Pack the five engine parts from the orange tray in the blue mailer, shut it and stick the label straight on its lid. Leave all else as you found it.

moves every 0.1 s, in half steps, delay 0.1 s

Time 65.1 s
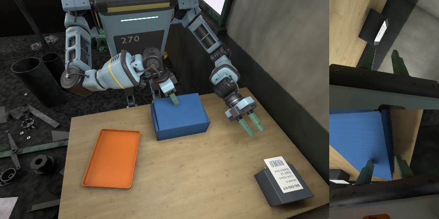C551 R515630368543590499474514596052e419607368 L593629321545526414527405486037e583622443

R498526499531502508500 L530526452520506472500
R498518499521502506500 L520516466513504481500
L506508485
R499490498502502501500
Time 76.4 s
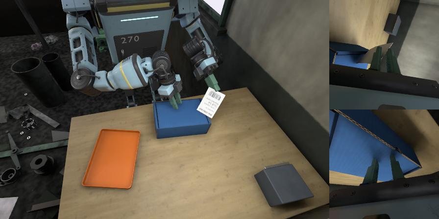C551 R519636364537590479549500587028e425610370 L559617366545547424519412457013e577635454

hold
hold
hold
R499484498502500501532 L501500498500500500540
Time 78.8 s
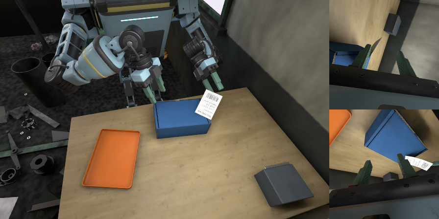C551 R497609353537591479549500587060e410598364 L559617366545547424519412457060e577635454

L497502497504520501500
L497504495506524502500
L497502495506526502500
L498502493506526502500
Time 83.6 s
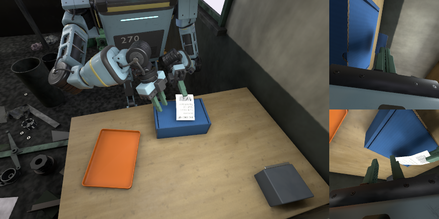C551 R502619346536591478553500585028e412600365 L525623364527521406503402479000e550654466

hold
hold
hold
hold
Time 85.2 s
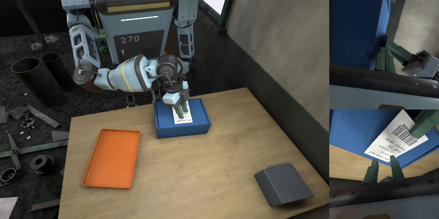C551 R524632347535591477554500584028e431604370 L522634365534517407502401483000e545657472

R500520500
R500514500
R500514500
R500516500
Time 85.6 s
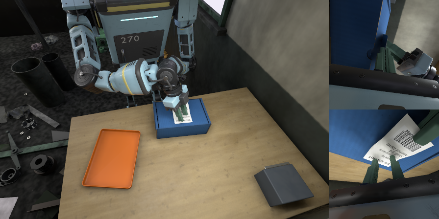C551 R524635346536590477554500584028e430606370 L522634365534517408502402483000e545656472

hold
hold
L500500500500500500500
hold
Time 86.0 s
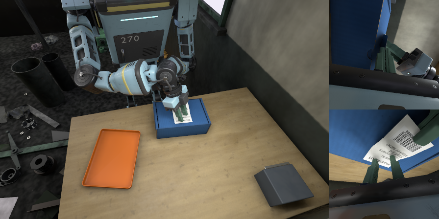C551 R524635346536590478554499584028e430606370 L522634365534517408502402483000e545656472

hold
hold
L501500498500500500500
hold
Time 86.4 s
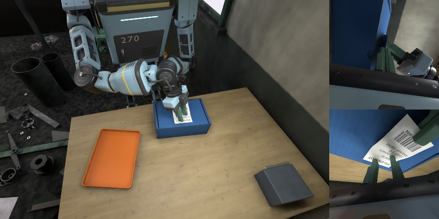C551 R524635346537590478554499584028e430606370 L522634365534517408502402482000e545657472

R500512500
hold
L501500498500500500513
hold
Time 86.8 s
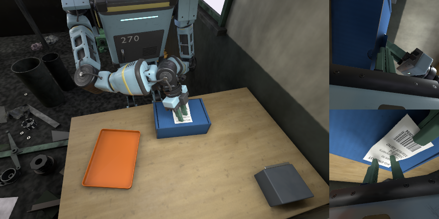C551 R524635346537590477554499584028e430606370 L522634365534518408502402482000e545657472

hold
hold
hold
hold
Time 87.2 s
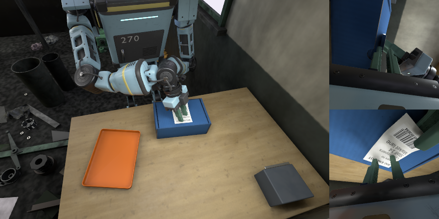C551 R524635347536590477554500584028e430606370 L522634365534518408502402482013e545657472

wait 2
L499500504
L495492519498500499500
L495486532
L511480530502496501500
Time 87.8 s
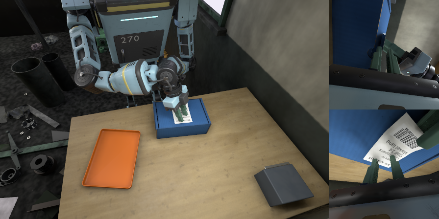C551 R524635347536590477554500584028e431606370 L521633368534517408502402483013e545657474

L532476521503492503500
L559474506505490504500
L580472495508488502500
L587466486510486503500
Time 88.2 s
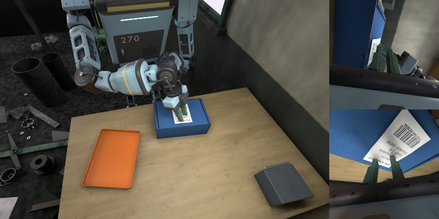C551 R524635347536590477554500584028e431606370 L530628372539520410505402480013e548656473

L586462480509486505500e532484457
L585462476509488505500
L582462473507488504500
L568468477505488504500
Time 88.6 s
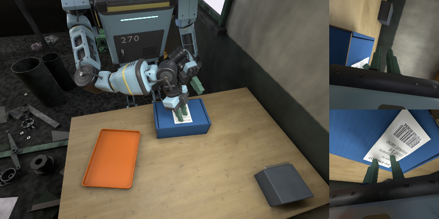C551 R524635347536590477554500584028e431606370 L547620368546527416509404475013e553653466

L552478483505490504500
L527488491
hold
hold
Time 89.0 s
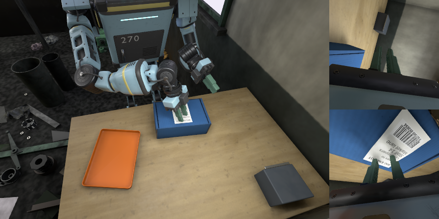C551 R524635347536590477554500584028e431606370 L558615365551531420514405472013e557650459

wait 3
L501502498
hold
hold
R500508500
R500496500
R499484502
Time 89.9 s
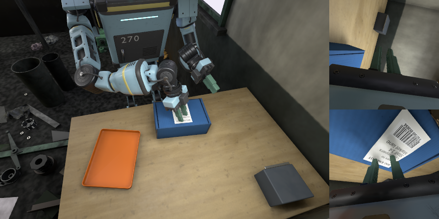C551 R524635347536591477554500584028e431606370 L558615365551531420514405472013e557650459

R499478518
R496484536 L500500500
R495496540
R497506534
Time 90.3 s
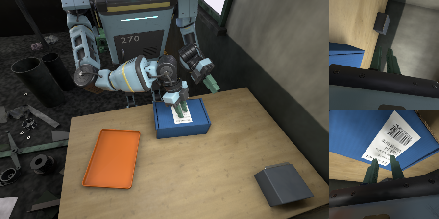C551 R524632351536591477554500584028e430605370 L558615365551531420514405472013e557650459

R499514520
R498522508
R499524502
R500520500
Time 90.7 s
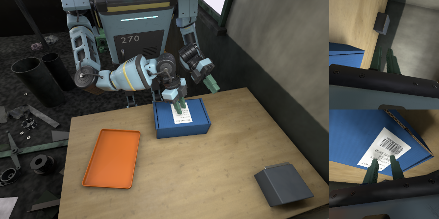C551 R523635355535591477554500584028e429608371 L558615365551531420514405472013e557650459

R500514500
R500512500
R500500500
R499486502
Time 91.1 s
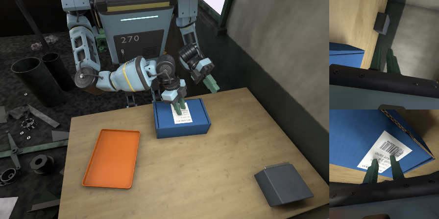C551 R523635355536590476554501584028e429608371 L558615365551531420514405472013e557650459

R498478516
R497478532
R497492541
R495504540
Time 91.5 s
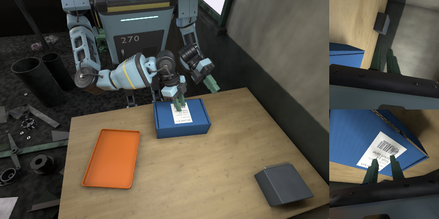C551 R522632360536591477554500584028e430608371 L558615365551531420514405472013e557650459

R498516524
R498522508
R499526502
R500522500e494506500
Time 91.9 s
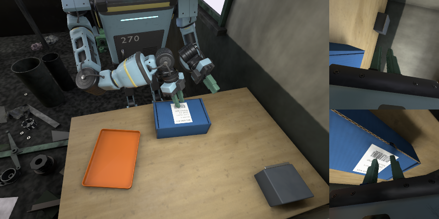C551 R522635365536591477554500584028e429610372 L558615365551531420514405472013e557650459

R500516500e494500498
hold
hold
hold
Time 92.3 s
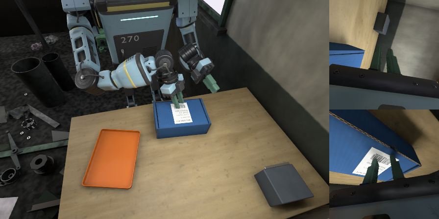C551 R522636365536590476554501584028e429610372 L558615365551531420514405472013e557650459

hold
R498492499502500501532 L501500498500500500540
R493470496 L501500498500500500540
R478444488 L500498500500500500540
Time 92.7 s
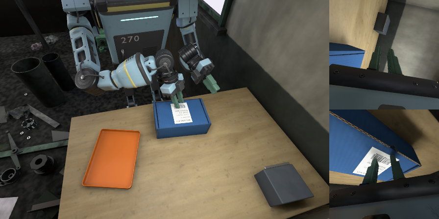C551 R521634365536590477554501584036e429610372 L558616365551531420514405472024e557650459

R459436483 L499498502500500500529
R446436477
R438440475
R438444475
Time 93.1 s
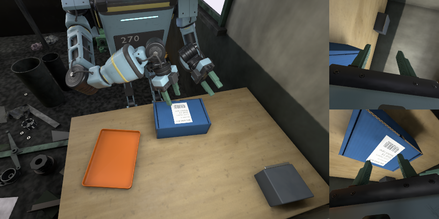C551 R512621360536590477554500584060e423605368 L558615365551531420514405472061e557650459

R440446475
R453458481
R467470485
R484484491
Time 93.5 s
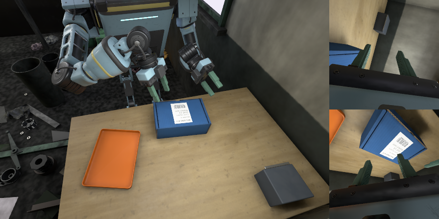C551 R500610355536590477554500584060e413599365 L558615365551531420514405472061e557650459

hold
hold
hold
hold
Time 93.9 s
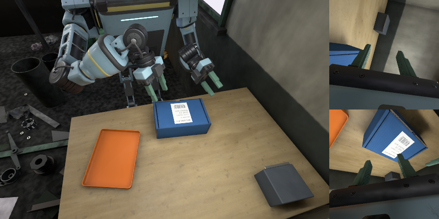C551 R499609355536590477554500584060e413599365 L558615365551531420514405472061e557650459

hold
hold
hold
hold
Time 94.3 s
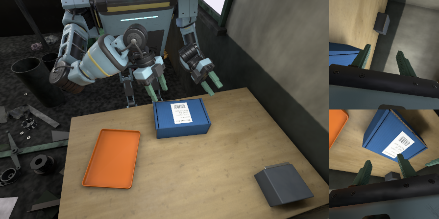C551 R499609355536590477554500584060e413599365 L558615365551531420514405472061e557650459

hold
hold
hold
hold
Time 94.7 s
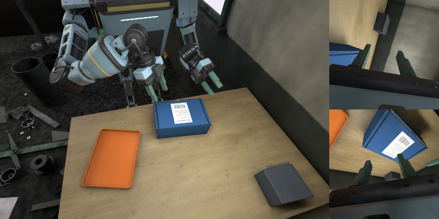C551 R499609355536590477554500584060e413599365 L558615365551531420514405472061e557650459

done
